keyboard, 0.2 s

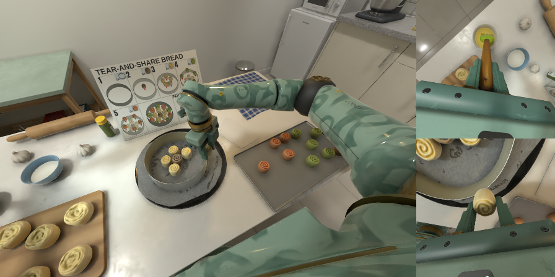R 0 442 297, 16 98 -9, 49 0 87, 37. L -679 249 91, -24 96 14, 45 -2 89, 19. Base. Head -23 51. Camera 549, 0 78 62, 100 0 0

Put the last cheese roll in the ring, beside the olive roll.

R> a43 f1 s4 q2 x1 L> x10
